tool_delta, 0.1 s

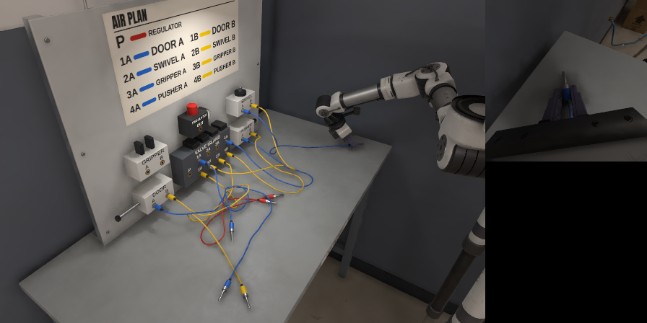R 446 730 1176, 63 77 10, 16 -1 -99, 18. Base. Camera 1576, 0 57 82, 100 0 0

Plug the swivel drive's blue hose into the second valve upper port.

R500500500500500500482 B500500500
